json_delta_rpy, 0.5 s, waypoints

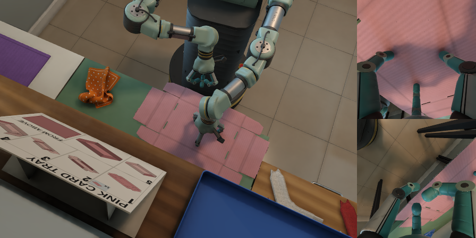R 449 2 20, 36 10 -93, 93 7 37, 10, tips 0 0 146, 17 10 108, -16 10 108. L 659 67 17, -1 0 -100, 98 -19 -1, 104, tips 0 60 147, 52 -30 146, -52 -30 147. Base. Camera 1122 55 1191, -38 -8 -92, -28 96 3

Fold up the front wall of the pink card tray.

{"right": {"position": {"x": 16.8, "y": -4.4, "z": -31.0}, "rotation": {"roll": -0.7, "pitch": 0.1, "yaw": 0.0}, "thumb": {"thumb_x": 0.0, "thumb_y": 0.7, "thumb_z": 0.3}, "index": {"index_x": 0.1, "index_y": 0.1, "index_z": -0.1}, "middle": {"middle_x": -0.1, "middle_y": 0.1, "middle_z": -0.1}}, "left": {"position": {"x": 0.5, "y": 0.5, "z": -6.6}, "rotation": {"roll": 0.1, "pitch": -0.3, "yaw": 0.0}, "grip": 0.74, "thumb": {"thumb_x": 0.0, "thumb_y": 0.1, "thumb_z": 0.0}, "index": {"index_x": 1.3, "index_y": -1.0, "index_z": 0.2}, "middle": {"middle_x": 0.9, "middle_y": 0.2, "middle_z": 0.0}}, "base": {"forward": 0.1, "left": 0.0, "turn_left": 0.0}}
